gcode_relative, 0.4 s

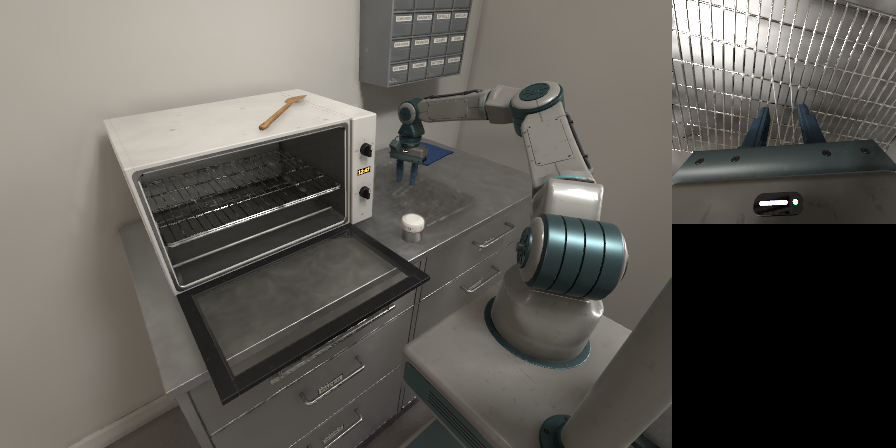R 635 -268 951, 0 0 -100, 95 30 0, 36. Camera -58 503 1444, 69 -48 -55, -58 -81 -2

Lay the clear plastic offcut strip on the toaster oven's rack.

G91 G1 X0.7 Y-0.6 Z-22.0
